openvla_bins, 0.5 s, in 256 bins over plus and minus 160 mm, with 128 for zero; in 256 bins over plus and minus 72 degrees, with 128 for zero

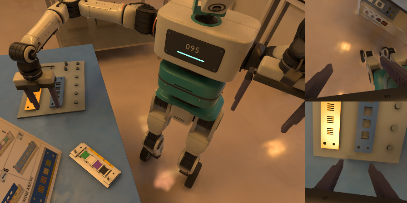R -438 17 860, -7 68 73, 98 -8 16, 68. L 297 40 575, -7 67 74, -86 -42 29, 128. Base. Camera 745, 7 -67 -74

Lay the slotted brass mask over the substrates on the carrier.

64 77 169 128 124 124 135 128 128 128 128 128 128 255 128 128 128
